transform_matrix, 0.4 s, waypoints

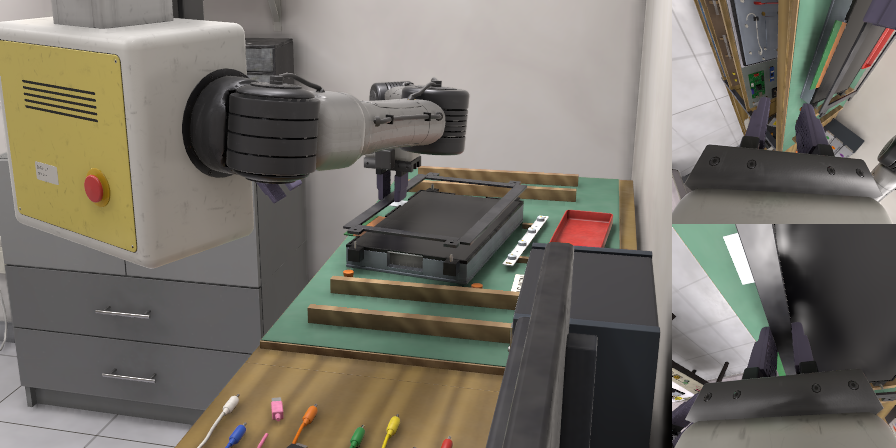R 626 47 95, 0 0 -100, 28 -96 0, 21. L 467 175 117, 18 -60 -78, 21 -75 63, 34. Base. Camera -706 -989 586, 71 63 -31, 66 -75 -2
right matrix: 0.961 0.275 -0.003 0.626 0.275 -0.961 0.003 0.047 -0.002 -0.004 -1.000 0.095; gripper: 0.021
left matrix: 0.961 0.214 0.178 0.467 0.278 -0.747 -0.604 0.175 0.004 0.629 -0.777 0.117; gripper: 0.034
base: 0.000 0.000 0.000

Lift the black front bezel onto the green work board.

right matrix: 0.989 -0.148 0.003 0.572 -0.148 -0.989 -0.001 -0.033 0.004 0.001 -1.000 0.106; gripper: 0.000
left matrix: 0.962 0.152 0.228 0.540 0.274 -0.525 -0.806 0.177 -0.003 0.838 -0.546 0.105
